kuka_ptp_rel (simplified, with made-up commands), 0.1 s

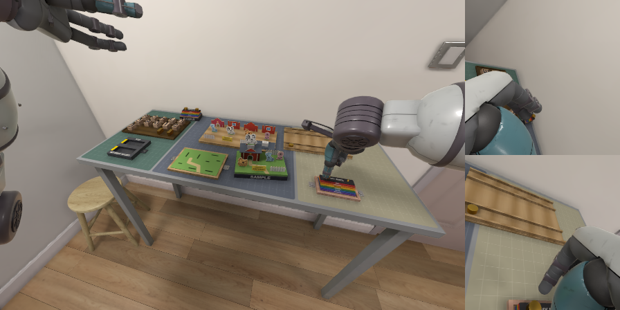R joints 143 53 -114 122 59 -85 104, 709 -249 65, -1 -1 -100, 83 -56 0, 15, tips 22 33 153, 23 83 155, 9 54 92. L joints 87 48 -2 136 49 -104 133, 657 300 446, 76 -62 -21, -54 -77 33, 119, tips 21 14 152, 30 -130 154, 6 -130 154. Torso joints 330. Base. Camera 250 12 453, 78 11 -62, 14 -99 0

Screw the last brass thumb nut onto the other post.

R: PTP_REL {A1 0.84, A2 2.25, A3 -0.53, A4 0.14, A5 0.50, A6 6.46, A7 -9.97}
R: GRIP(14.6)
L: PTP_REL {A1 0.50, A2 0.00, A3 -0.07, A4 -0.16, A5 0.16, A6 -0.17, A7 -0.01}
SET_torso({t1 -2.6})
